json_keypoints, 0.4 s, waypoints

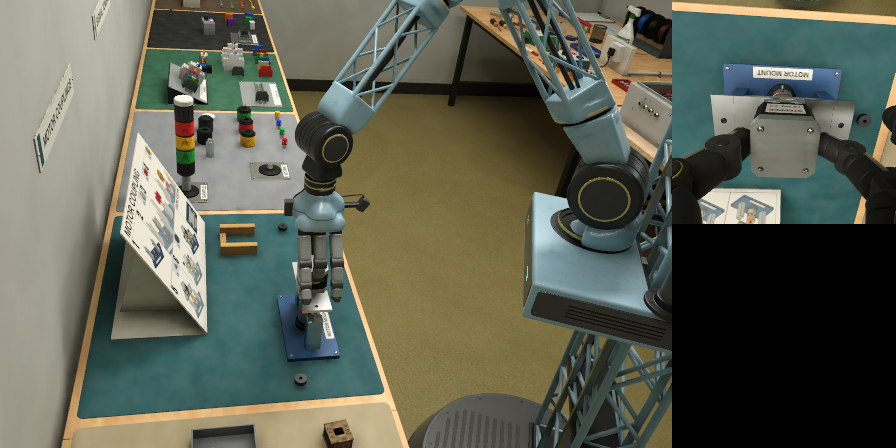R 587 186 173, -2 2 -100, -45 89 3, 50, tips 0 -38 175, 30 94 176, 0 36 178, -30 106 172. Camera 350 1156 930, 17 -82 -55, -96 -27 10
{"arm": {"points": [589.4, 183.3, 293.1, 602.5, 154.3, 172.2, 571.3, 217.0, 174.1], "thumb": [0.0, -37.7, 175.0], "index": [30.3, 94.4, 175.8], "middle": [0.0, 35.7, 177.6], "ring": [-30.3, 105.7, 171.8]}}

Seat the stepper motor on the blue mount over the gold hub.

{"arm": {"points": [589.7, 183.1, 285.1, 599.6, 160.8, 164.4, 575.0, 210.2, 165.8], "thumb": [0.0, -11.3, 167.1], "index": [30.3, 94.5, 175.8], "middle": [0.0, -4.3, 162.1], "ring": [-30.3, 108.4, 170.0]}}
